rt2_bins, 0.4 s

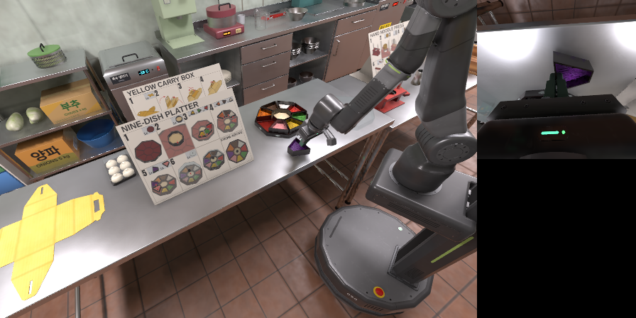R 460 98 35, 32 -12 -94, 35 94 0, 2. Base. Camera 208 771 670, 47 -50 -72, -78 -63 -7

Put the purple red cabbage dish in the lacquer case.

0 129 128 156 128 128 126 255 128 128 128
